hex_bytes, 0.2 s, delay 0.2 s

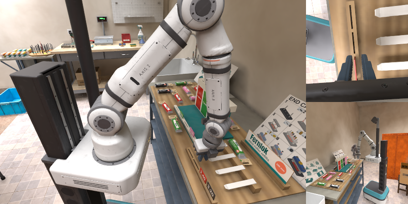R 215 579 502, -4 98 21, 98 0 18, 18. Base. Camera 1491, 0 51 86, 100 1 0

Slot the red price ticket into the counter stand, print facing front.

7917F085B800800800D66800800800
